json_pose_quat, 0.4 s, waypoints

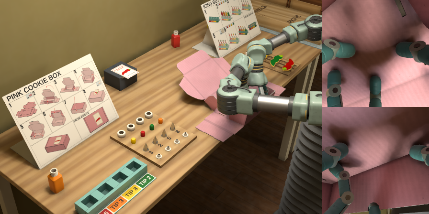R 458 39 26, -31 18 -93, -84 -51 18, 88, tips 0 -48 146, 44 34 147, -46 25 147. L 503 129 10, 0 0 -100, -5 100 0, 58, tips 0 38 139, 31 -19 139, -32 -19 139. Base. Camera -359 1406 1123, 59 -56 -59, -68 -73 1
{"right": {"position": [0.458, 0.039, 0.026], "rotation": [0.002, -0.849, 0.495, 0.184], "gripper": 0.088, "thumb": [0.000, -0.048, 0.146], "index": [0.044, 0.034, 0.147], "middle": [-0.046, 0.025, 0.147]}, "left": {"position": [0.503, 0.129, 0.010], "rotation": [0.001, -0.024, 1.000, 0.002], "gripper": 0.058, "thumb": [0.000, 0.038, 0.139], "index": [0.031, -0.019, 0.139], "middle": [-0.032, -0.019, 0.139]}, "base": [0.000, 0.000, 0.000]}

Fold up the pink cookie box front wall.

{"right": {"position": [0.461, 0.039, 0.018], "rotation": [0.002, -0.850, 0.495, 0.181], "gripper": 0.026, "thumb": [0.000, -0.024, 0.141], "index": [0.019, 0.011, 0.141], "middle": [-0.015, 0.009, 0.139]}, "left": {"position": [0.502, 0.131, -0.002], "rotation": [-0.001, -0.026, 1.000, -0.002], "gripper": 0.061, "thumb": [0.000, 0.041, 0.141], "index": [0.031, -0.019, 0.140]}}
